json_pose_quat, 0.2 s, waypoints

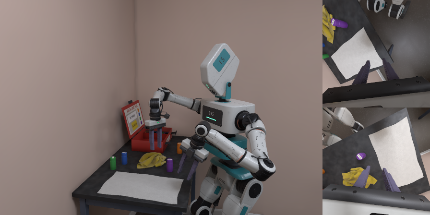R 488 -63 178, -1 4 -100, 93 36 1, 47. L 456 230 133, 18 -28 -94, -47 82 -34, 47. Base. Camera 985 1160 669, -39 -90 -19, -92 40 0
{"right": {"position": [0.488, -0.063, 0.178], "rotation": [0.013, -0.564, -0.826, -0.013], "gripper": 0.047}, "left": {"position": [0.456, 0.230, 0.133], "rotation": [0.052, -0.256, 0.951, -0.163], "gripper": 0.047}, "base": [0.000, 0.000, 0.000]}

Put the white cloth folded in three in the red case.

{"right": {"position": [0.488, -0.052, 0.162], "rotation": [0.016, -0.660, -0.751, -0.018]}, "left": {"position": [0.512, 0.206, 0.131], "rotation": [0.024, -0.299, 0.946, -0.121]}}
